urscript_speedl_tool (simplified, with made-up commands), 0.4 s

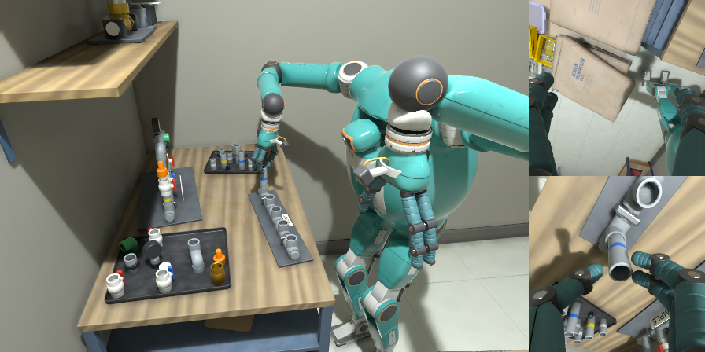R -16 602 1142, -15 99 4, -62 -6 -78, 30, tips 0 -23 144, 12 23 146, -12 24 146. L 195 367 471, 0 100 0, -37 0 93, 126, tips 0 75 145, 12 -74 147, -12 -74 147. Base. Camera 745, -1 49 87, 100 3 0

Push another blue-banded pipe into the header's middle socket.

right: speedl(in_tool([-0.091, -0.041, -0.063, 0.02, 0.06, 0.00]), a=5)
right: rq_move(178)
right: set_thumb([0.000, -0.001, 0.002])
right: set_index([0.000, -0.001, 0.003])
right: set_middle([0.000, 0.000, 0.000])
left: speedl(in_tool([0.000, 0.000, 0.000, 0.00, 0.00, 0.00]), a=5)
left: rq_move(0)
left: set_thumb([0.000, 0.000, 0.000])
left: set_index([0.000, 0.000, 0.000])
left: set_middle([0.000, 0.000, 0.000])
set_base([0.000, 0.000, 0.000])
